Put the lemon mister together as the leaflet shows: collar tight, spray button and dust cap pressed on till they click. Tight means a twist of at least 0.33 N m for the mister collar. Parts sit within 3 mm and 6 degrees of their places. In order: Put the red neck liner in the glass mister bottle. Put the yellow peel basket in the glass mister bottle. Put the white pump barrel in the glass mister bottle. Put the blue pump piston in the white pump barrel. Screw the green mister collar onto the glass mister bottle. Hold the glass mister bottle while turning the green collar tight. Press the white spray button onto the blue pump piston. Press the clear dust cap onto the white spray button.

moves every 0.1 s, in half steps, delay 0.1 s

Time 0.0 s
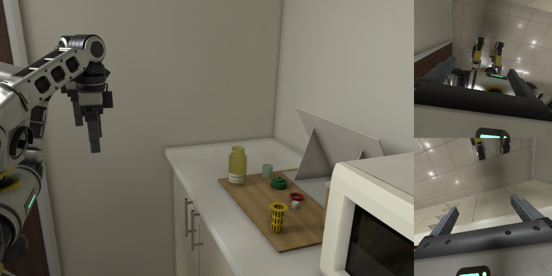C517 R436562430500600500472500596110e402541377 L405562487500600500528500404110e355542526

hold
R500496500 L500498500
R500490500e500490500 L500490500e500490500
R500480500e500476500 L500478500e500476500
R500468500e499466498 L500468500e500466500
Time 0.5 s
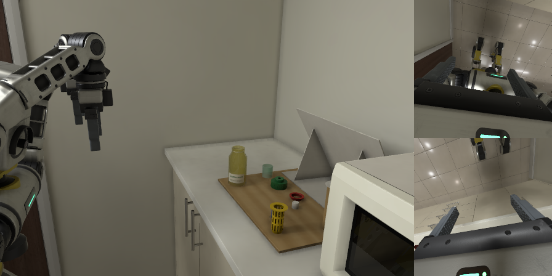C517 R436559430500600500472500596110e402539377 L405559487500600500528500404110e355539526

R500458500e500462500 L500460500e500462500
R500450500e501460504 L500450500e502458496
R500450500e494456509 L500448500e499456491
R500456500e495456503 L500456500e498458497
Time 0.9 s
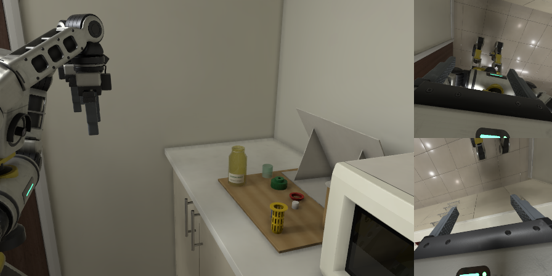C517 R436549430500600500472500596110e402530378 L405549487500600500528499404110e355530524

R500460500e502460499 L500460500e501460502
R500462500e502460499 L500460500e501460502
R500460500e498458501 L500460500e499458498
R500458500e497458502 L500458500e498458497
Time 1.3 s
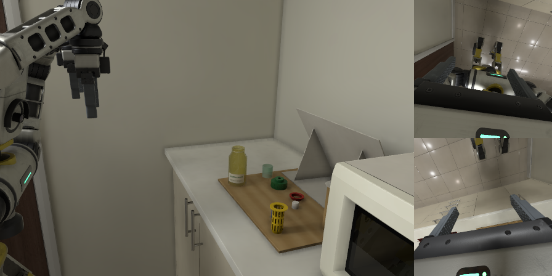C517 R436540430500600500472500596110e402521378 L405540487500600500528500404110e355521525

R500460500e502460499 L500460500e501460502
R500460500e502460499 L500460500e501460502
R500458500e498458501 L500460500e499458498
R500458500e498458501 L500458500e499458498
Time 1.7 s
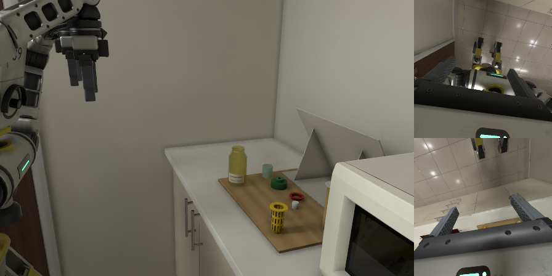C517 R436530430500600500472500596110e402511378 L405530487500600500528500404110e355512524

R500460500e502460499 L500460500e501460502
R500462500e503460498 L500462500e502462503
R500460500e500460500 L500460500e500460500
R500460500e500460500 L500460500e500460500
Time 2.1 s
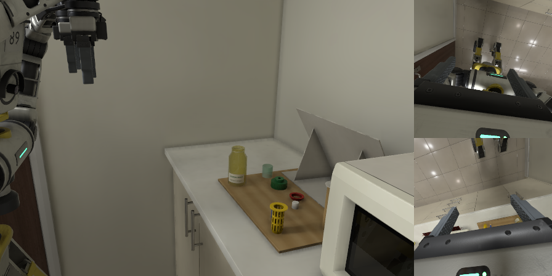C517 R436521430500600500472500596110e402503378 L405521487500600500528500404110e355503525

R500460500e500460500 L500460500e500460500
R500462500e502460499 L500462500e501460502
R500464500e504462495 L500464500e503462505
R500470500e504462492 L500470500e500462507
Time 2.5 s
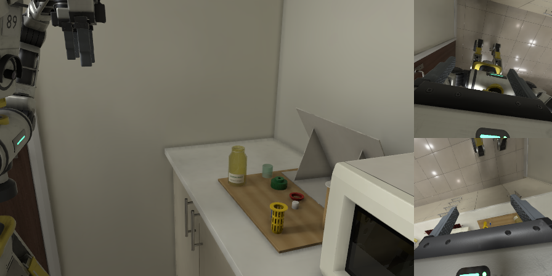C517 R436513430500600500472500596110e402494377 L405513487500600500528500404110e356494525

R500480500e501472494 L500480500e498472504
R500492500e499488498 L500492500e498488501
hold
hold
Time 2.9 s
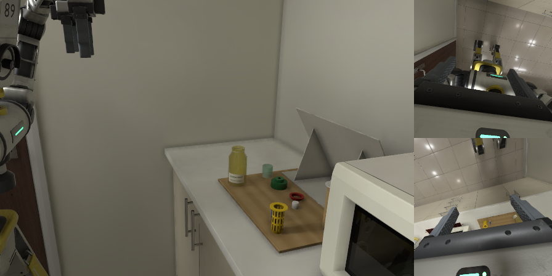C517 R436511430500600500472500596110e402490377 L405511487500600500528500404110e355490526

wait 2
B505500501
B515500504
B528500508
B539500510
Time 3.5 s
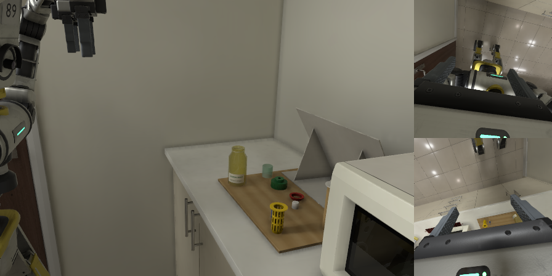C517 R439510432500600500471500596110e409490379 L408510488501600500529500404110e360491527

B547501512
B554501515
B560501516
B564501517
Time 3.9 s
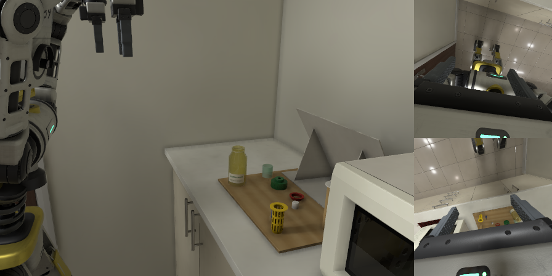C517 R461510442500600500467500594110e434490389 L427510497500600500533500406110e379491535

B564501517
B562501517
B559501516
B554501514
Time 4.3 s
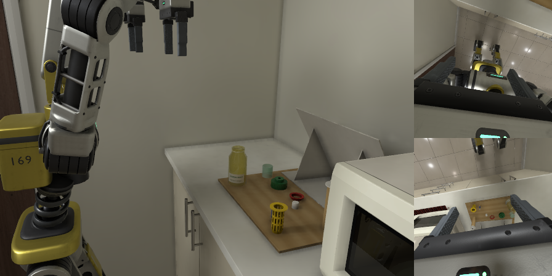C517 R488510457500600500462500593110e463490402 L451510510500600500538500407110e400491545

B546500512
B537500510
B526500508
B515500504
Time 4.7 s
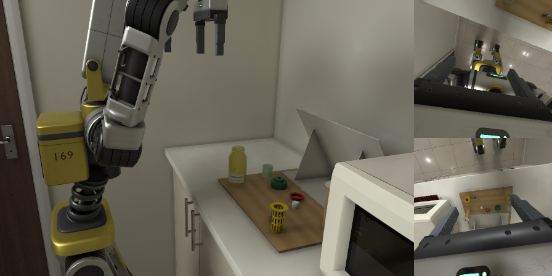C517 R506511467500600500459500591110e481490410 L468511519500600500541500409110e413491551

hold
hold
hold
hold
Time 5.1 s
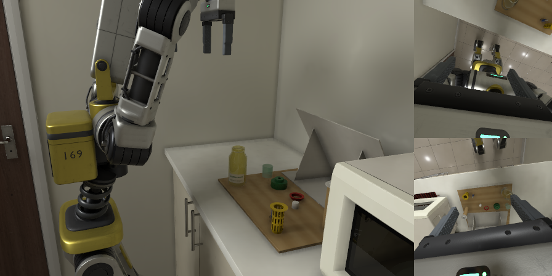C517 R507510468500600500459500591110e482490411 L469510520500600500542500409110e414491552

hold
hold
hold
R515522504503508501460e520510491
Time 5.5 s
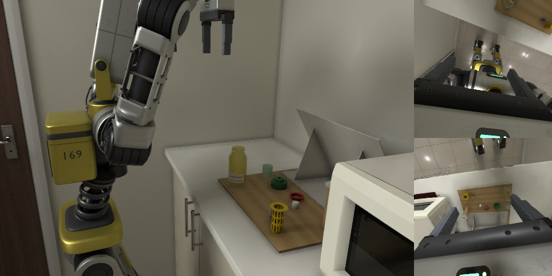C517 R508510468500600500459500591110e482490411 L469510520500600500542500409110e414491552

R534548511504518499460e544522483
R552570516507528500471e560532479
R559580520510536501500e563536479
R562584521511542502500e560538481
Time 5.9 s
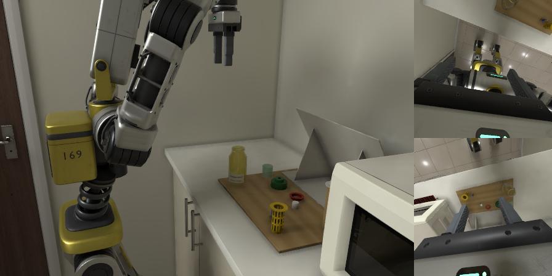C517 R516522471500600504474496596064e493497407 L469510520500600500542500409110e414491552

R563586522512546504500e550536485
R563586522512548504500e549540486
R563584522513550505500
R563584522516554506500
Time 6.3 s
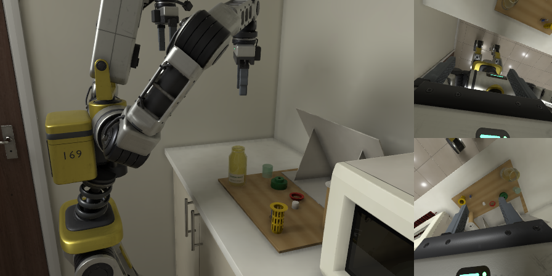C517 R530541476500599513509487599064e504505404 L469510520500600500542500409110e414490552

R563584522514556507500e539540493
R562584521514556510500
R563586522515556512500
R563586522516556513500
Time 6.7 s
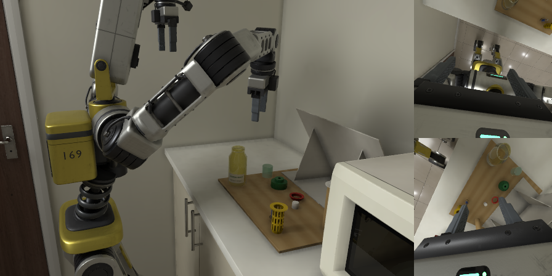C517 R544560481501597523550479584064e512513404 L469510520500600500542500409110e414490552

R562584521517556515500e537550502
R562586521517554515500e538554503
R562586521516552516500e537558509
R559586520514550517500
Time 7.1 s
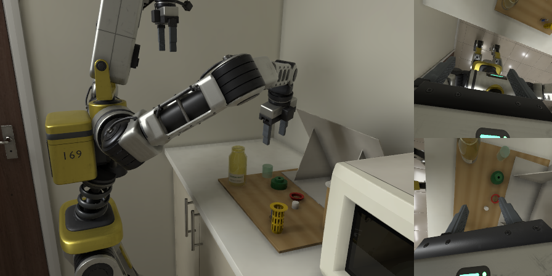C517 R558579486502594534582479553064e521525405 L469510520500600500542500409110e414490552

R559588520515548519500
R557590520515546519500
R556592518514542517500
R550592517511538517500
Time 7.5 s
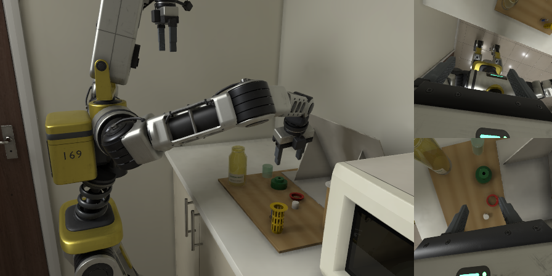C517 R570599490502590544598489519064e527537410 L469510520500600500542500409110e414491552

R542590515510534515500
R528574510508524512500
R516552506507516507500
R508526504
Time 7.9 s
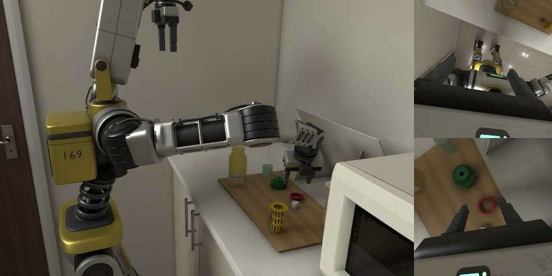C517 R578617492503587549600499496064e530548415 L469510520500600500542500409110e414491552

hold
R501500502500500500500
R500500500
hold
